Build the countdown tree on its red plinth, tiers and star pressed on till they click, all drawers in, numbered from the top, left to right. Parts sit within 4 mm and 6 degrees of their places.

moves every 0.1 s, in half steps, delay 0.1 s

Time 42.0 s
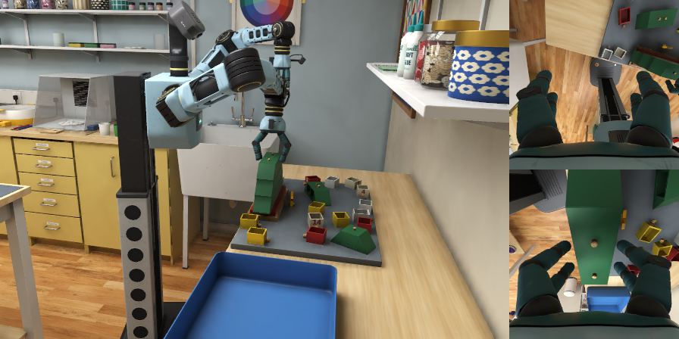C517 R516586569496598481598500480062t518461630i519539631m481539631r481461631e493514510 L527540650500600500504500400112t519566631i519434631m481434631r481566631e473499702

R502462504500496500500
R516450513497488501500
R531446526492476502500e512474544
R548450537487466501500
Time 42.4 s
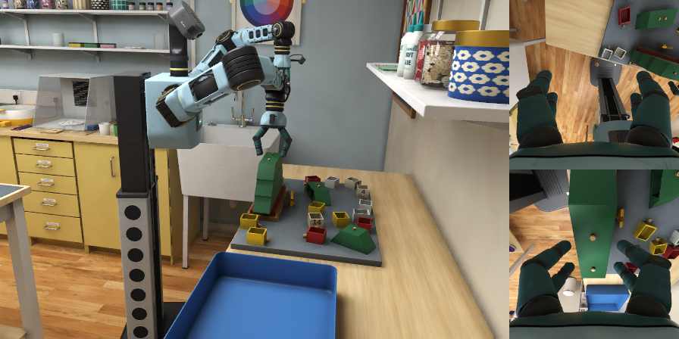C517 R516581570496598480598500482062t518461631i519539631m481539631r481461631e492512510 L527540650500600500504500400112t519566631i519434631m481434631r481566631e473499702

R561460546483456501500
R559474544484458499500
R549484538487464498500
R532492524492474497500
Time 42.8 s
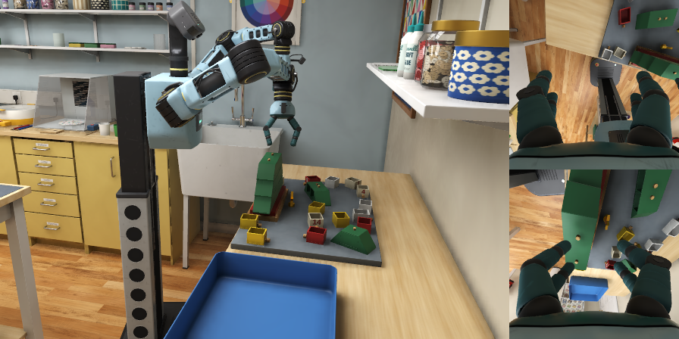C517 R525574576500596472600501502062t518461631i519539631m481539631r481461631e496509521 L527540650500600500504500400112t519566631i519434631m481434631r481566631e473499702

hold
R505500503
R500500500
hold
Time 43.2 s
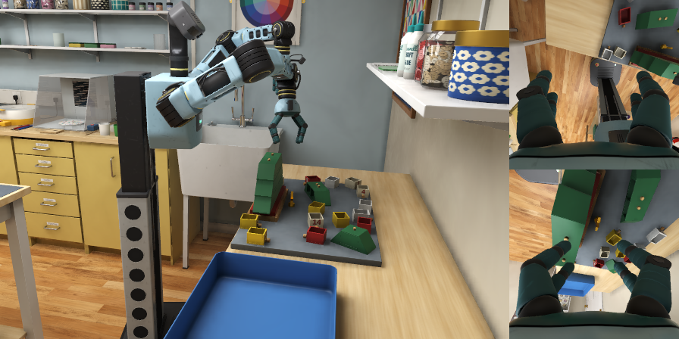C517 R530573579504595469599500514062t518461631i519539631m481539631r481461631e498509526 L527540650500600500504500400112t519566631i519434631m481434631r481566631e473499702

hold
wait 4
R498498496
hold
R498500496
